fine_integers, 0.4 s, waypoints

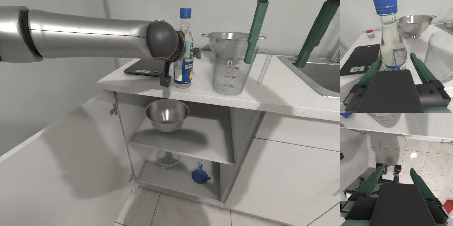R 465 -94 1068, 0 0 -100, 0 -100 0, 80. L 640 108 1020, 94 -6 -33, -6 -100 0, 80. Camera 125 23 1150, 79 21 -58, 26 -97 0
46489,-9424,106834,-31411,11,-41,8000,63964,10809,101960,25301,-768,17947,8000

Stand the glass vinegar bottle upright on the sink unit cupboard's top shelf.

46493,-9430,106788,-31407,9,-28,8000,65092,10701,101551,25277,-779,17966,8000
